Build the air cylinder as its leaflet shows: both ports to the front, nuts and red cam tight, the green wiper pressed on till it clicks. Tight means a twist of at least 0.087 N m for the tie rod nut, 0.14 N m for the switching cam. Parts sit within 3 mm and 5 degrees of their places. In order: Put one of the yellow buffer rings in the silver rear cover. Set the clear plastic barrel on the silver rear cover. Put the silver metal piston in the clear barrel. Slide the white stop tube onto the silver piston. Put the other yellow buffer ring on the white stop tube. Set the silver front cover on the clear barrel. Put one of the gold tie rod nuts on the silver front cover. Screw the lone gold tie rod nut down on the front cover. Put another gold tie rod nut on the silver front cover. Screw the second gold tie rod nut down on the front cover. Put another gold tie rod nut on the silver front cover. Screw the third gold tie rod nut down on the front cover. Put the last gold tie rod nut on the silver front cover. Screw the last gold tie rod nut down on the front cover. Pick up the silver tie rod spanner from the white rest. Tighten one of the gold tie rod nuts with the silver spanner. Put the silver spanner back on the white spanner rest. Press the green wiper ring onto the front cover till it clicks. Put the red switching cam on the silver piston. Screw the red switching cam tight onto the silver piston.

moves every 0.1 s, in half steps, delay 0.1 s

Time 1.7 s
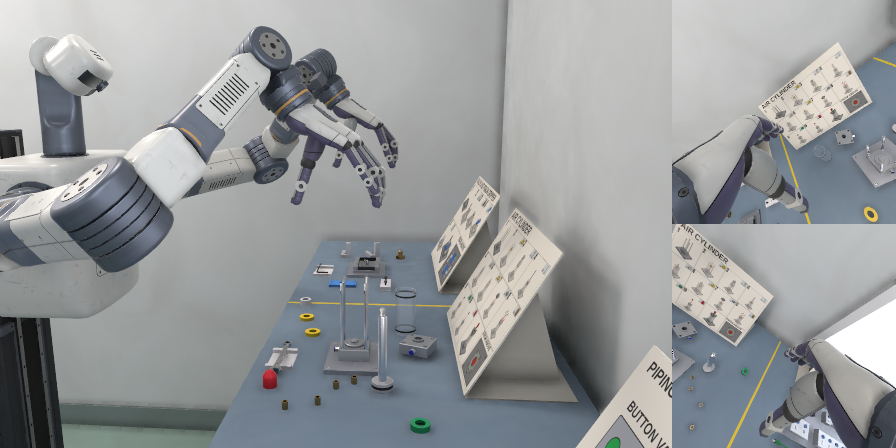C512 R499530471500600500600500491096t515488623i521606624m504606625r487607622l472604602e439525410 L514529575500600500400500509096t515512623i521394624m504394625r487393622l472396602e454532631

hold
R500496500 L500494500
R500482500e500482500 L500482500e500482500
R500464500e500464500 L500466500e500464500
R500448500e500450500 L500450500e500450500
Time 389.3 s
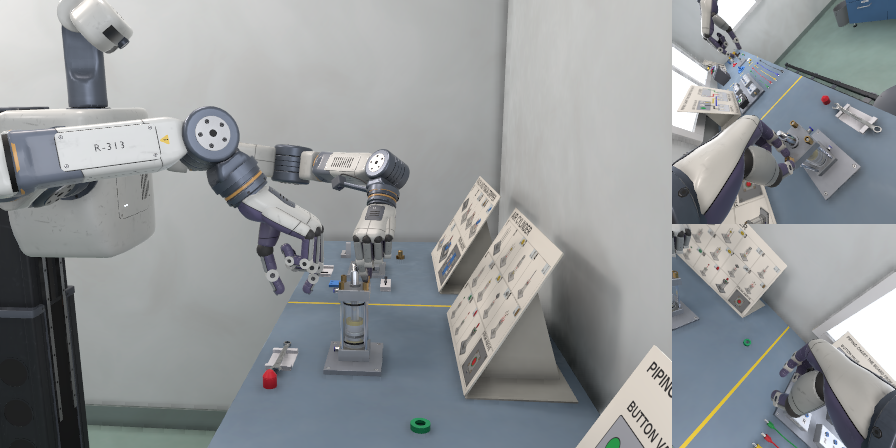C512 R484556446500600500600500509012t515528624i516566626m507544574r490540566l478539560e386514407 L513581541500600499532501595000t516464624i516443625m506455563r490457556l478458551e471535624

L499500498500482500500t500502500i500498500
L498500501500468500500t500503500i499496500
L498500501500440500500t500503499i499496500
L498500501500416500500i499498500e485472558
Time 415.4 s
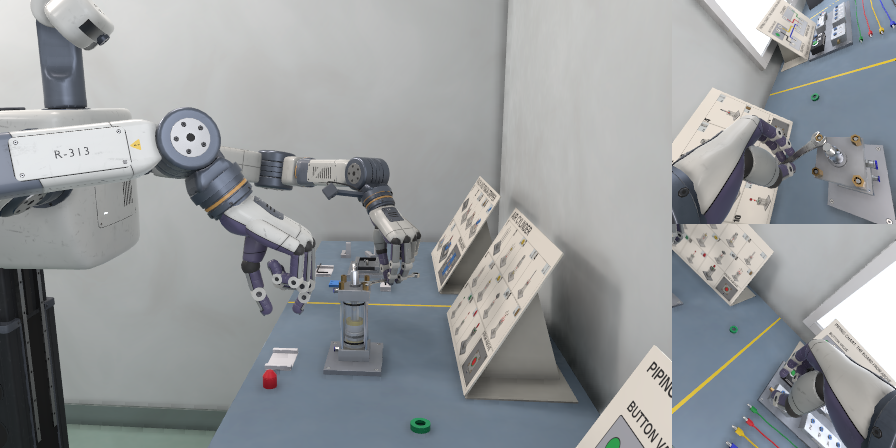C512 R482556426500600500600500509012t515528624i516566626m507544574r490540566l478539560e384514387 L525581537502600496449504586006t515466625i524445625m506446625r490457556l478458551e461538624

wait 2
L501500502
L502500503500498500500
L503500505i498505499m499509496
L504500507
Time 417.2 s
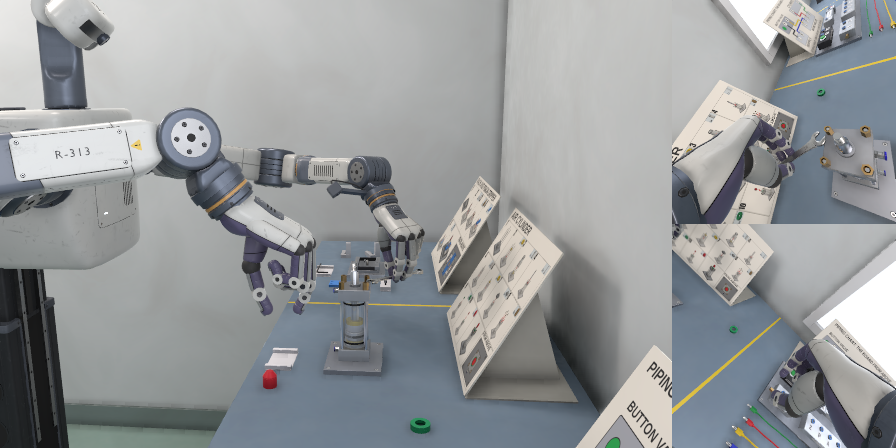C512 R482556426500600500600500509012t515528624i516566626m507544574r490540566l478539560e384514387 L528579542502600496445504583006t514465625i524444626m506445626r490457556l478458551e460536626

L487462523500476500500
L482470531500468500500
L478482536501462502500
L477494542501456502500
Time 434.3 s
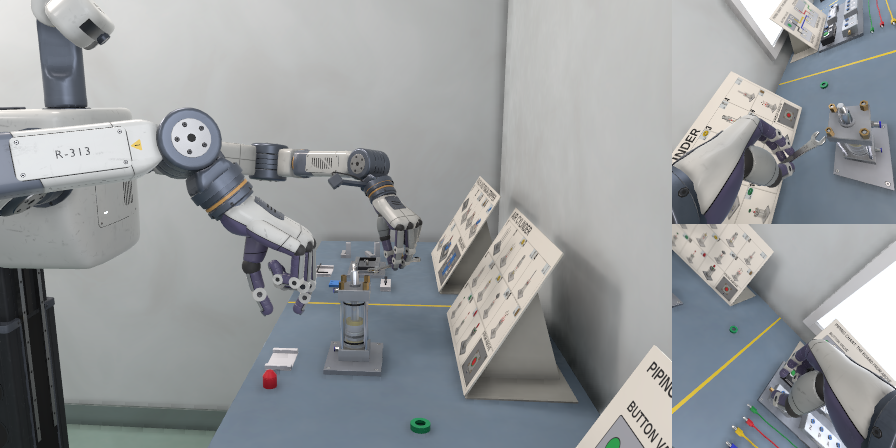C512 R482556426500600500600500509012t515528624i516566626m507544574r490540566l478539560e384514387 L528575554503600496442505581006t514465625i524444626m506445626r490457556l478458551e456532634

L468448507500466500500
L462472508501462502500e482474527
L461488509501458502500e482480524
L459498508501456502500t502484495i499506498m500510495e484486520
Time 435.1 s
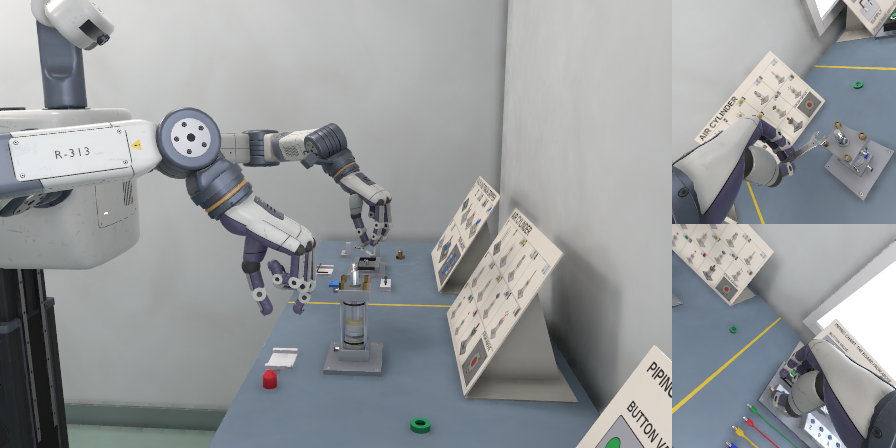C512 R482556426500600500600500509012t515528624i516566626m507544574r490540566l478539560e384514387 L515566556504600498411505545006t515465625i524444626m507445626r490457556l478458551e451526641

L459500508501456502500
L459500508499456503500
L460500505499456503500
L460500505500456500500
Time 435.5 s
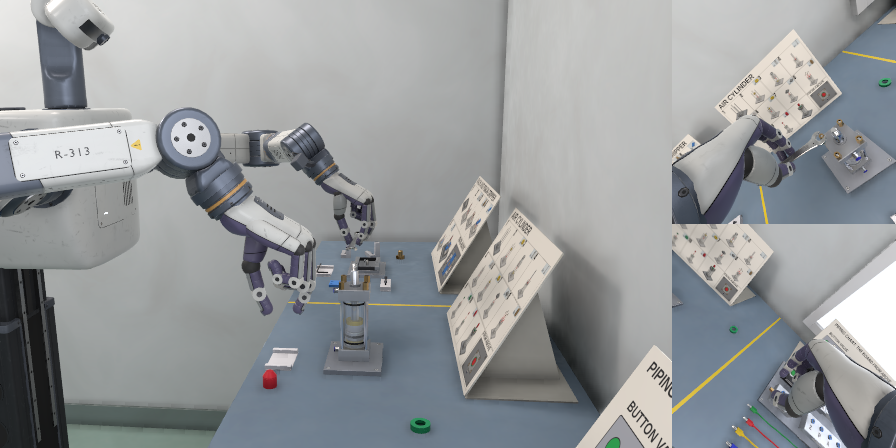C512 R482556426500600500600500509012t515528624i516566626m507544574r490540566l478539560e384514387 L507566558504600499402504517006t515465625i524444626m507445626r490457556l478458551e451526641

L460504505501456502500e517496482
L461514507501458502500e517498479
L464528504501460502500
L470552505503466501500
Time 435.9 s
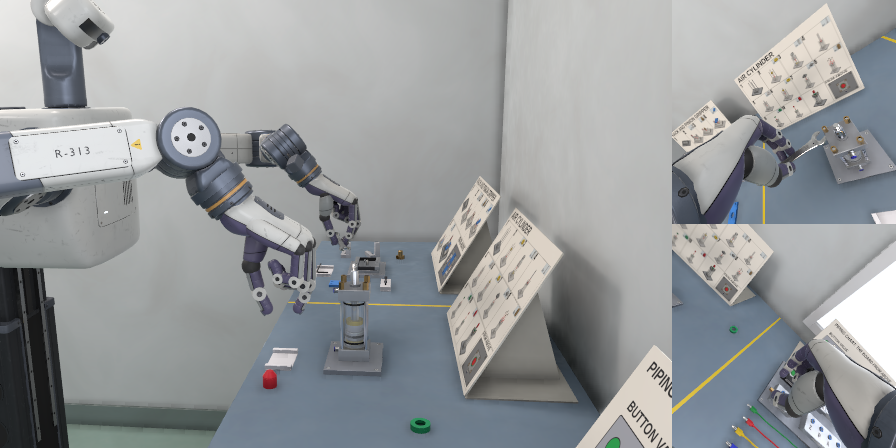C512 R482556426500600500600500509012t515528624i516566626m507544574r490540566l478539560e384514387 L499567559504600500401504485006t515465625i524444626m507445626r490457556l478458551e454527637

L476568504501472502500
L483566504501482502500m498511494
L489548502500488500500
L494524502
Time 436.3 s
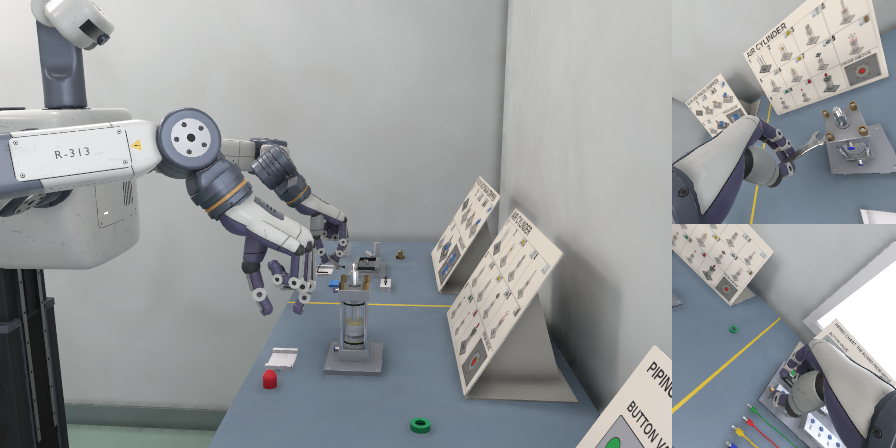C512 R482556426500600500600500509012t515528624i516566626m507544574r490540566l478539560e384514387 L495579560504600501405504469006t515466625i524444626m507445625r490457556l478458551e455533634

L497510499
Lm499509496
hold
hold
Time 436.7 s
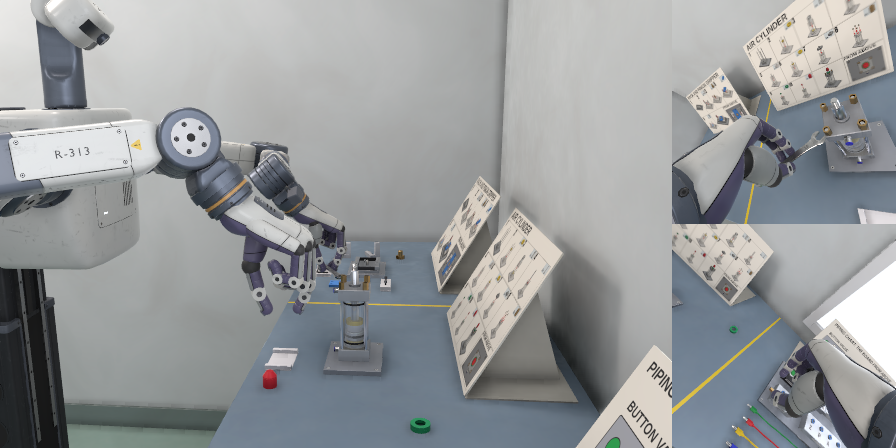C512 R482556426500600500600500509012t515528624i516566626m507544574r490540566l478539560e384514387 L494581560504600501406504467006t515466625i524444626m506445625r490457556l478458551e455534634

hold
hold
L503500501500506500500
L504500499500512500500
L507500500500516500500
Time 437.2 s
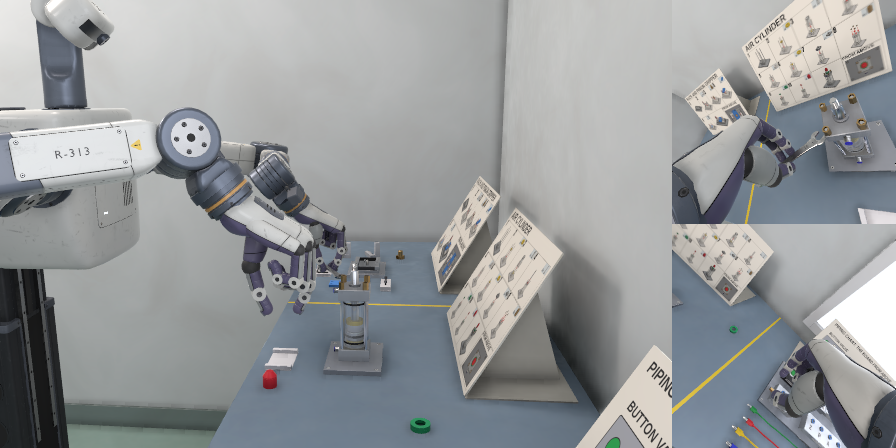C512 R482556426500600500600500509012t515528624i516566626m507544574r490540566l478539560e384514387 L494581560504600501404504471006t515466625i524444626m505445625r490457556l478458551e455533635

L506498498502514499500
L506498498502510499500
L505500497500504500500
L501500494500496500500
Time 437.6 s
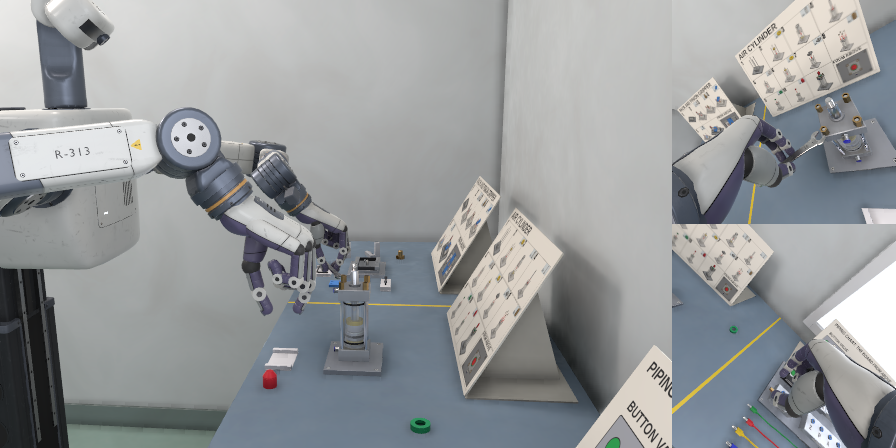C512 R482556426500600500600500509012t515528624i516566626m507544574r490540566l478539560e384514387 L495581560504600501403505477006t515466625i524444626m505445625r490457556l478458551e454533636

L498500494500492500500
L498500494500492500500
L499500496e506496491
L502500496500500500500e503494498
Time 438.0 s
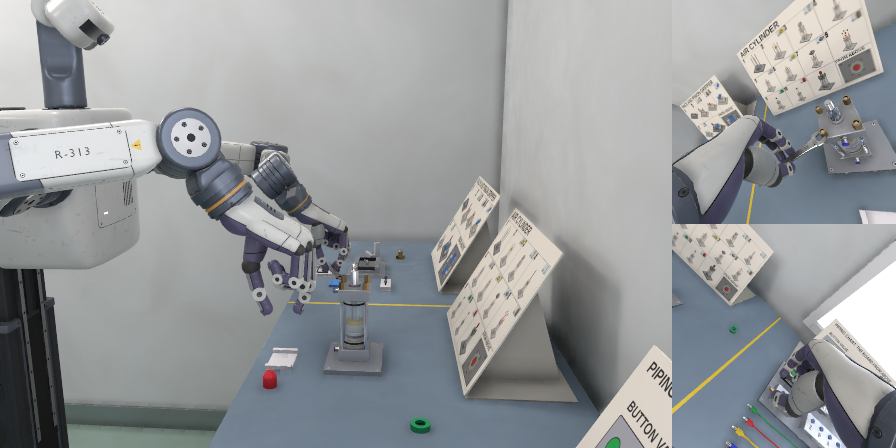C512 R482556426500600500600500509012t515528624i516566626m507544574r490540566l478539560e384514387 L495581559504600501404504473006t515466625i524444626m505445625r490457556l478458551e455534634

L505498497500504500500e501492502
L504500499500506500500t500484495
hold
hold
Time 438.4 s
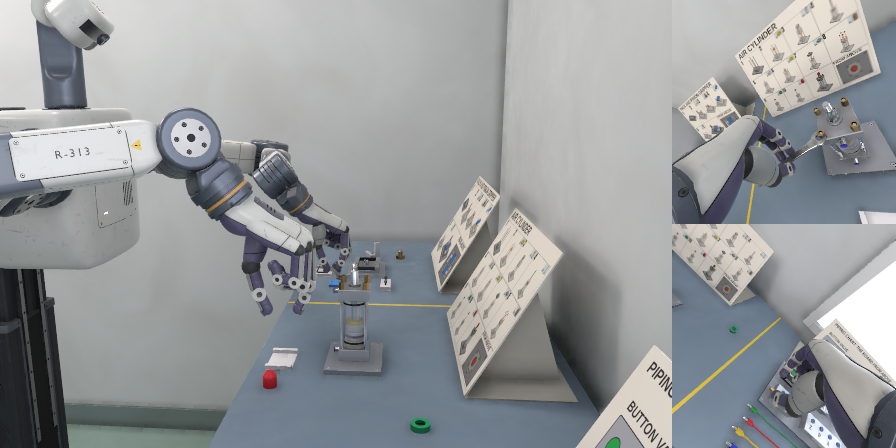C512 R482556426500600500600500509012t515528624i516566626m507544574r490540566l478539560e384514387 L496581558504600501403504476006t514466625i524444626m505445625r490457556l478458551e456532634

hold
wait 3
L499500498500496500500
L498500497500492500500
L499500496500496500500
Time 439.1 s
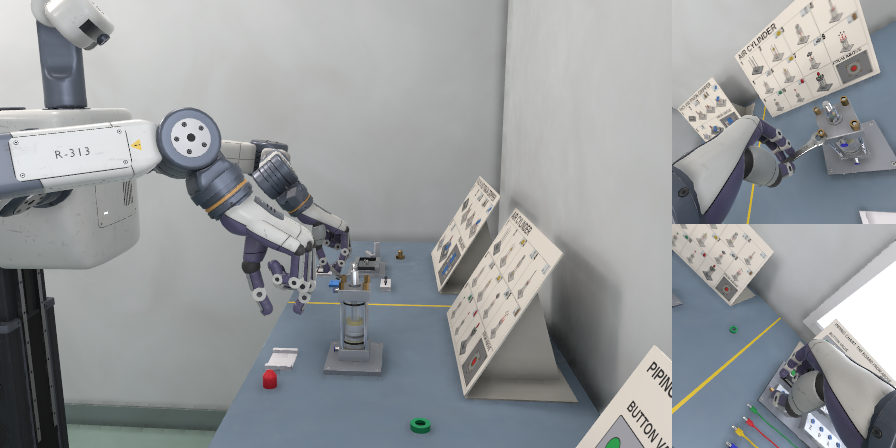C512 R482556426500600500600500509012t515528624i516566626m507544574r490540566l478539560e384514387 L496581558504600501403504475006t514466625i524444626m505445625r490457556l478458551e456532634

L505498497500504500500
L508498497500508500500
L507498500500508500500
L502500499500502500500
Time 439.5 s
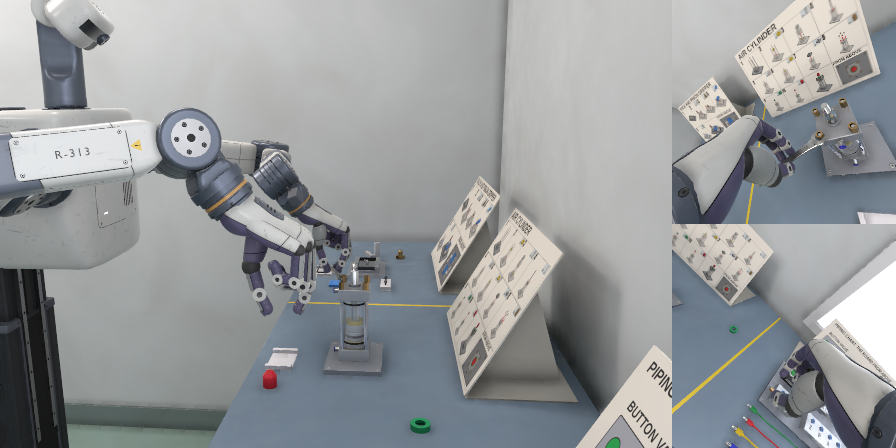C512 R482556426500600500600500509012t515528624i516566626m507544574r490540566l478539560e384514387 L497581557504600501403504476006t514466625i524444626m505445625r490457556l478458551e456533634

L499500498500498500500
hold
hold
Li498507497
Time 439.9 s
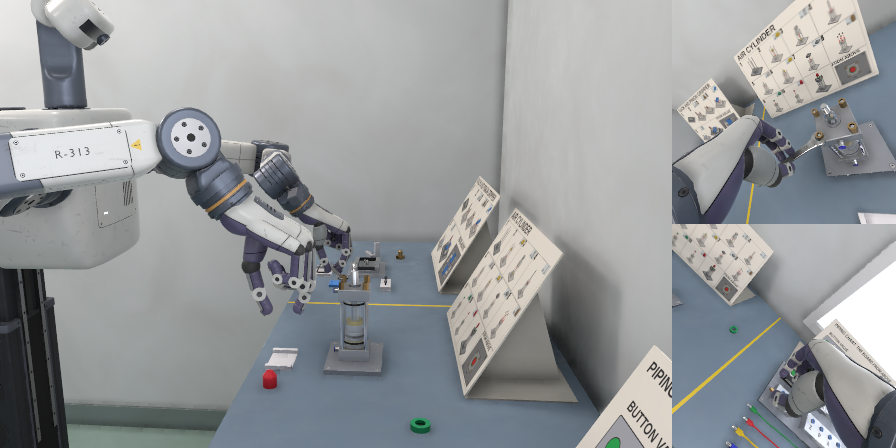C512 R482556426500600500600500509012t515528624i516566626m507544574r490540566l478539560e384514387 L497581557504600501403504476006t514466625i524444626m505445625r490457556l478458551e456533633

hold
hold
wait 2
L499500498500496500500
L496500498500492500500
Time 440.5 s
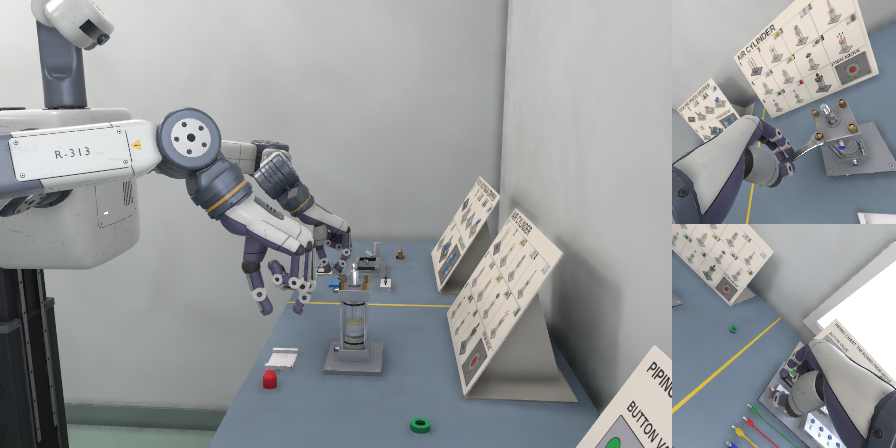C512 R482556426500600500600500509012t515528624i516566626m507544574r490540566l478539560e384514387 L497581557504600501403504476006t514466625i524444625m505445625r490457556l478458551e456533633

L499500498500496500500
L504500499500504500500
L506500501500508500500
L506500501500508500500
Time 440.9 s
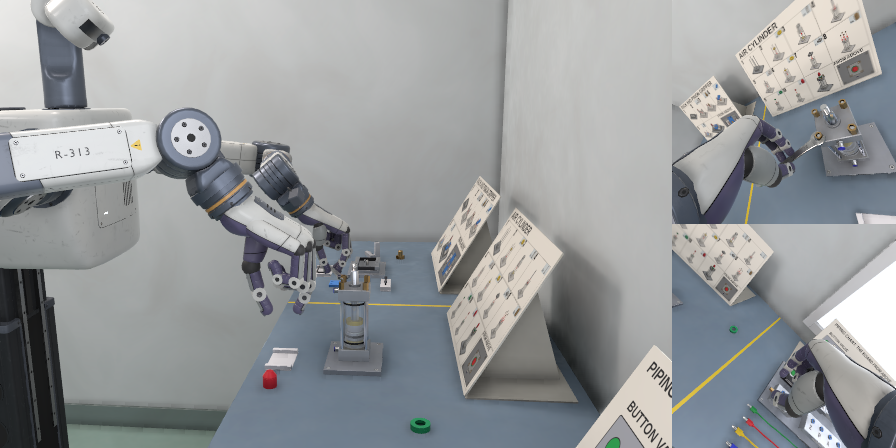C512 R482556426500600500600500509012t515528624i516566626m507544574r490540566l478539560e384514387 L497581557504600501403504474006t514466625i524444625m505445625r490457556l478458551e457533633

L502498499500502500500
L499498498500498500500
hold
hold
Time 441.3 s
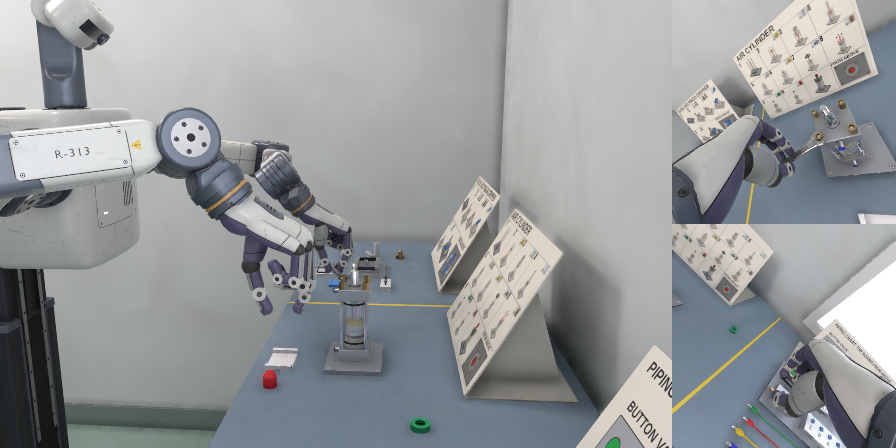C512 R482556426500600500600500509012t515528624i516566626m507544574r490540566l478539560e384514387 L497581557504600501403504476006t514466625i524445625m505445625r490457556l478458551e456533633

hold
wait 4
L506500501500510500500
L511500502500518500500
L511500505499516498500
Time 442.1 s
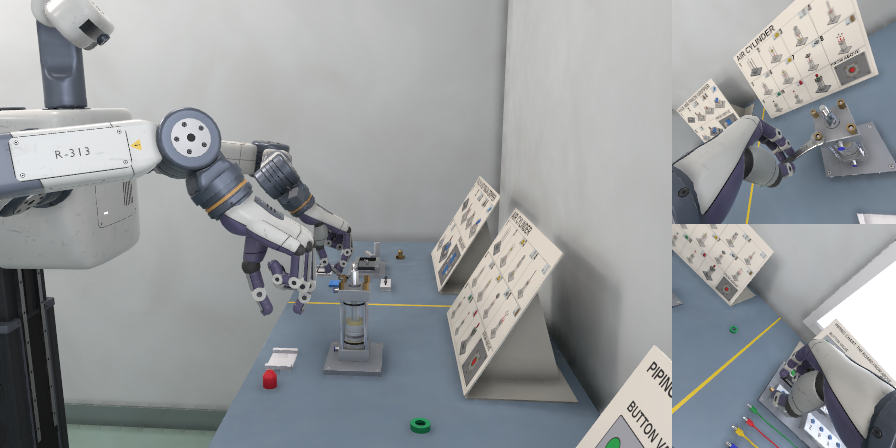C512 R482556426500600500600500509012t515528624i516566626m507544574r490540566l478539560e384514387 L498581557504600501402504480006t514466625i524444625m505446625r490457556l478458551e455533634

L505500504499508498500
L501500502
hold
hold
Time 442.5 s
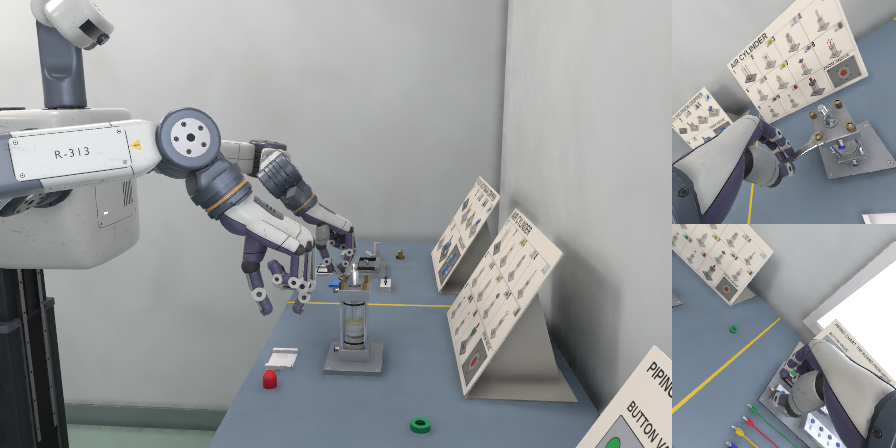C512 R482556426500600500600500509012t515528624i516566626m507544574r490540566l478539560e384514387 L499581557505600501401505485006t514466625i524445625m505446625r490457556l478458551e454533635

L507500503500512500500
L511500502500520500500
L511500502500518500500
hold
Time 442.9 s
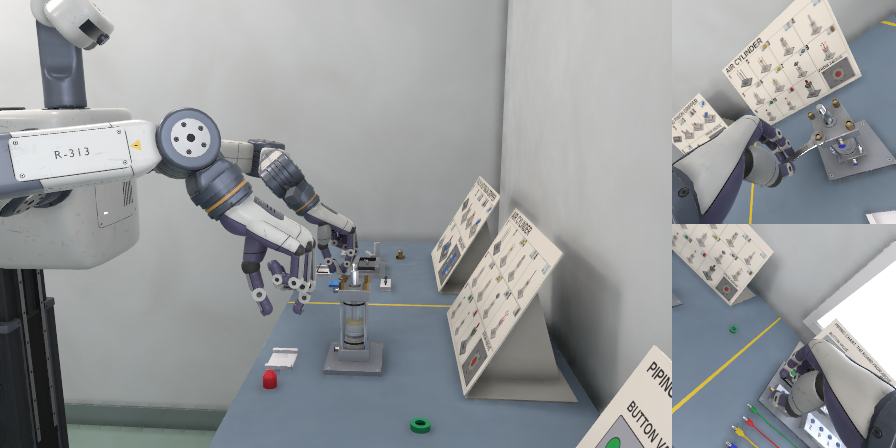C512 R482556426500600500600500509012t515528624i516566626m507544574r490540566l478539560e384514387 L500581557504600501400505493006t514466625i524445625m505446625r490457556l478458551e453532637

hold
hold
L507500500500512500500
L513500501500522500500e490486514
L513498501500520500500e490490514
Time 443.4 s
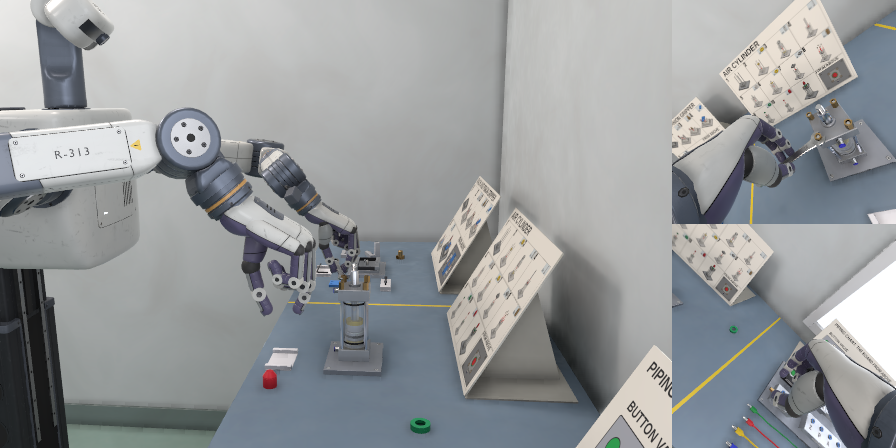C512 R482556426500600500600500509012t515528624i516566626m507544574r490540566l478539560e384514387 L501581557504600500400504499006t514466625i524445625m505446625r490457556l478458551e452531639

Le496494505
hold
hold
L507500500500512500500
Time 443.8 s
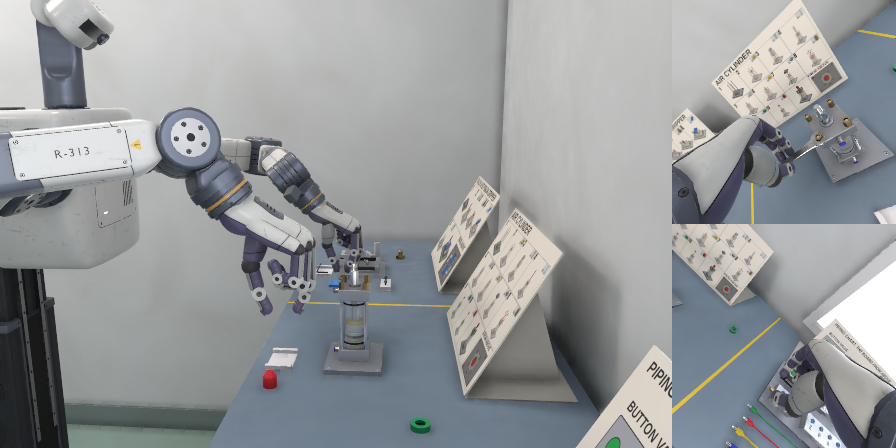C512 R482556426500600500600500509012t515528624i516566626m507544574r490540566l478539560e384514387 L502581557504600500400504506006t514466625i524445625m505446625r490457556l478458551e451531640

L512500499500522500500
L512500499497520499500
hold
hold
